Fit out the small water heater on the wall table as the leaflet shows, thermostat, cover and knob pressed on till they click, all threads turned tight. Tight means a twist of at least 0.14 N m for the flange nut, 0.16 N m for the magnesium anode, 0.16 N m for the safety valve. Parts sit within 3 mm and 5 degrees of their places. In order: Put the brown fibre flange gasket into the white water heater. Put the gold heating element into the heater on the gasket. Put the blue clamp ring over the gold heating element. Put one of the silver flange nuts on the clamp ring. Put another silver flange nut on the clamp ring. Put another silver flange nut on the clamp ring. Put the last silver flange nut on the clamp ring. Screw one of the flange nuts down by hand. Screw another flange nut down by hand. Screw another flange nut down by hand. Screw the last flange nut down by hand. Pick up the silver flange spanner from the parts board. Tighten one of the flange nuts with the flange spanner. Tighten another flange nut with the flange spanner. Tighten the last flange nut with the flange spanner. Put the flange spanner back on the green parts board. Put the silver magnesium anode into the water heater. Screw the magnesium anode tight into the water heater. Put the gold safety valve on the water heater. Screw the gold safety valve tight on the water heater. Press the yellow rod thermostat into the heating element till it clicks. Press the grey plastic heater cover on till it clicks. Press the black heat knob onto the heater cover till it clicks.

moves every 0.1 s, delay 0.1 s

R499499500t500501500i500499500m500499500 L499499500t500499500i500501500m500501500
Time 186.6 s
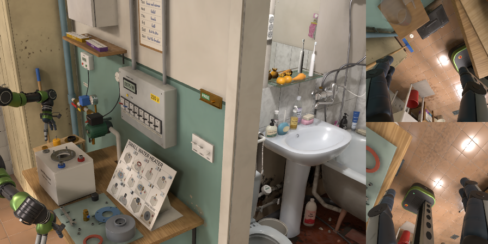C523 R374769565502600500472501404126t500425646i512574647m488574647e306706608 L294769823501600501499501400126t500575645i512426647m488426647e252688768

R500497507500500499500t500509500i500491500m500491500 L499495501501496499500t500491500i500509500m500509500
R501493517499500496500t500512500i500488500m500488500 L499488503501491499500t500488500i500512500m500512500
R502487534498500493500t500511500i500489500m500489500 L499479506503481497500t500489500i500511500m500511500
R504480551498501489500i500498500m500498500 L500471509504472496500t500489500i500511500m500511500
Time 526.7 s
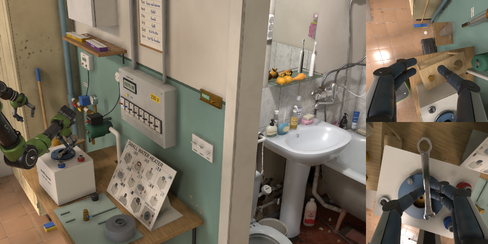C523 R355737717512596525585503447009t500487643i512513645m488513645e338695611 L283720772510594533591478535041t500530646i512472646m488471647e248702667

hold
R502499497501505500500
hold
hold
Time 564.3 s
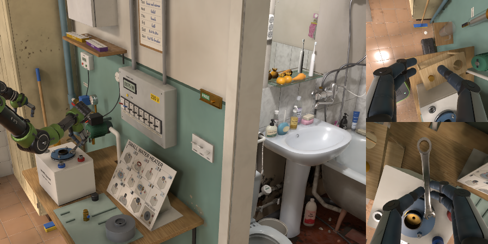C523 R366737729508596526592503461008t500487644i512513646m488512646e347685627 L283720772510594533591478535041t500530646i512472646m488471647e248702667

hold
hold
R504499496500508500500
R508499493500516500500
R512499491500523500500
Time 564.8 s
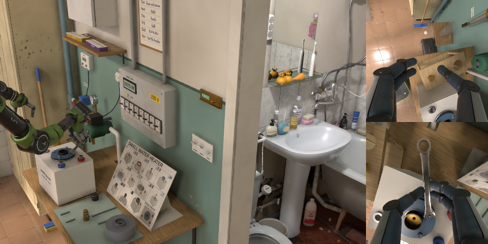C523 R366737729508596526591503459008t500487644i512513646m488512646e347686626 L283720772510594533591478535041t500530646i512472646m488471647e248702667

R512498490500524500500
R508499492501518500500
hold
R502499497
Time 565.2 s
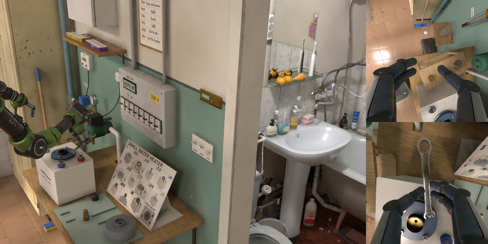C523 R370737727514596523579504438008t500487644i512513646m488512646e345689622 L283720772510594533591478535041t500530646i512472646m488471647e248702667

hold
hold
R504499494500509500500
R507499491500517500500
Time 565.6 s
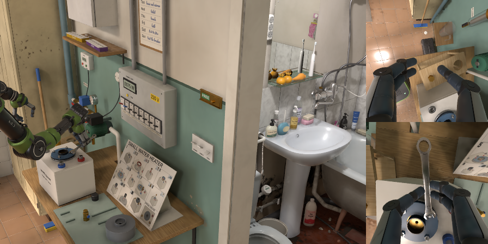C523 R370737727515596523576504435008t500487644i512513646m488512646e345689621 L283720772510594533591478535041t500530646i512472646m488471647e248702667

R509498488500523500500
R509499487500524500500
R506499490500518499500
R504499493
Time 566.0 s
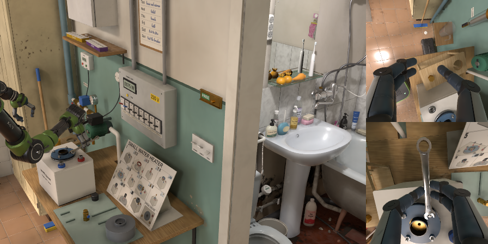C523 R373737724520596519559504419008t500487644i512513646m488512646e343692618 L283720772510594533591478535041t500530646i512472646m488471647e248702667

hold
R501499497
hold
hold
R503499493500508500500
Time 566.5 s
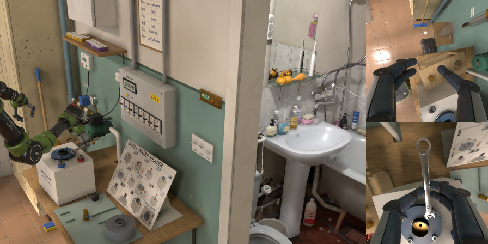C523 R374737723522596518554503416008t500487644i512513646m488512646e342692617 L283720772510594533591478535041t500530646i512472646m488471647e248702667

R505499489500517500500
R506499485500523500500
R506499484500524500500
R504499487500518500500
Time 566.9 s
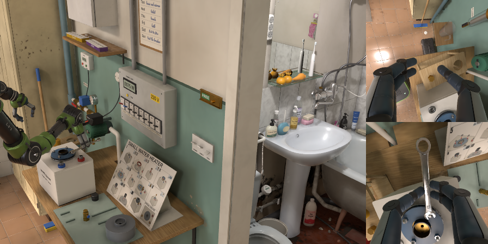C523 R375737721524596514542503409008t500487644i512513646m488512646e341693615 L283720772510594533591478535041t500530646i512472646m488471647e248702667

hold
hold
hold
R501500496500501500500
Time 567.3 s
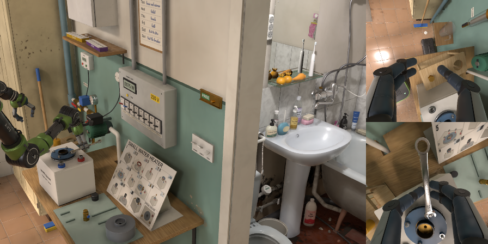C523 R376737718526596511528503404008t500487644i512512646m488512646e340694613 L283720772510594533591478535041t500530646i512472646m488471647e248702667

hold
hold
hold
R502500492500508500500
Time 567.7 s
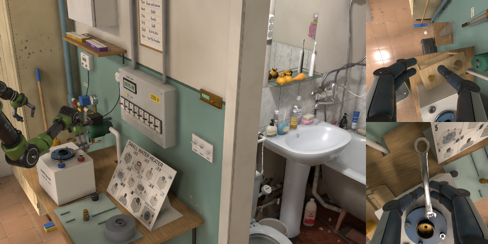C523 R376737718526596511527504404008t500487644i512512646m488512646e339695613 L283720772510594533591478535041t500530646i512472646m488471647e248702667

R502500488500515500500
R502500488500515500500
hold
hold
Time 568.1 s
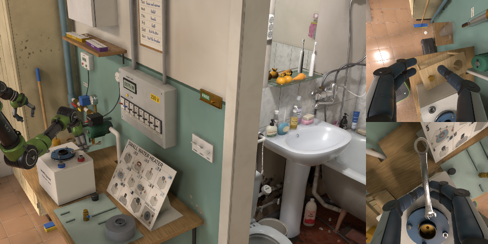C523 R376737716527596508514504401008t500487644i512512645m488512646e338695612 L283720772510594533591478535041t500530646i512472646m488471647e248702667

hold
hold
hold
R500500499499495500500
R500500501499492500500
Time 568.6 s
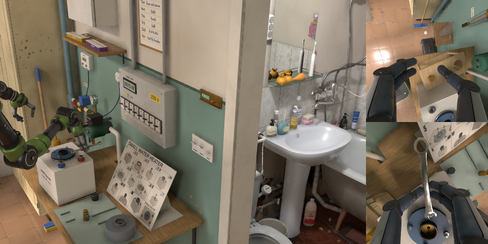C523 R376737716527596507512504401008t500487644i512512645m488512646e338695612 L283720772510594533591478535041t500530646i512472646m488471647e248702667

R501499502499492500500
R503498501
R507496502
R510494503
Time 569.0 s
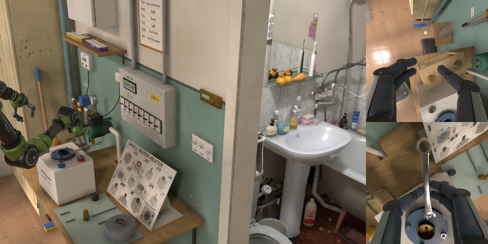C523 R376737717526596508520503402009t500487644i512513646m488512646e339695613 L283720772510594533591478535041t500530646i512472646m488471647e248702667

R509492503
R506490501501499500500
R501485500501496501500
R495480501501491501500
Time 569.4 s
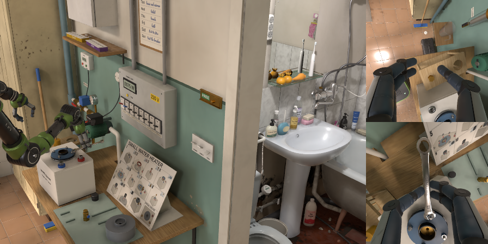C523 R379735718526596509520503402008t500487644i512513646m488512646e340694614 L283720772510594533591478535041t500530646i512472646m488471647e248702667

R484478506501482502500
R472480513502474503500
R458486520502465504500
R448492526502458505500
